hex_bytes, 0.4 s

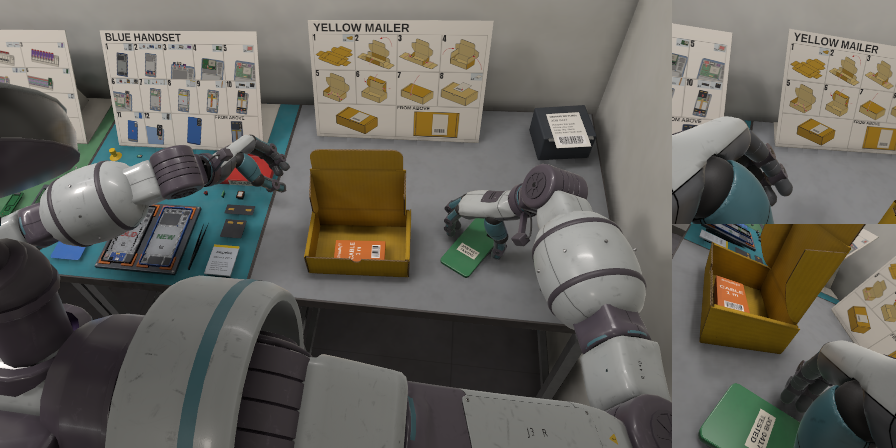R 204 960 664, -1 100 0, -75 -1 66, 87, tips 21 5 153, 30 111 155, 6 112 155. L -212 853 790, 64 77 1, 2 0 -100, 36, tips 22 -30 153, 30 -86 155, 6 -86 155. Base. Camera 986, -8 79 60, 99 10 0

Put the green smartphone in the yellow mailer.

7FE7FD89A800800800455800800800800800800800800800800800800800800800B28800800800800800800800800800800800800
